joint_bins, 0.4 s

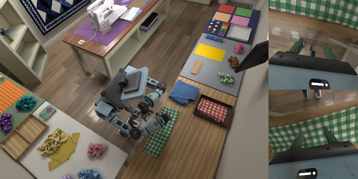R joints 113 11 -80 72 -87 103 -118, 529 -34 98, -24 0 -97, -1 100 0, 68. L joints 112 8 -85 116 71 -101 105, 388 -33 95, 24 -1 -97, -1 -100 0, 68. Torso joints 373. Base. Camera 686 -611 1576, -33 46 -82, 87 49 -8

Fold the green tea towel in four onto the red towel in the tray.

128 129 128 131 128 128 130 159 128 128 128 130 128 127 130 157 128 202 124 128
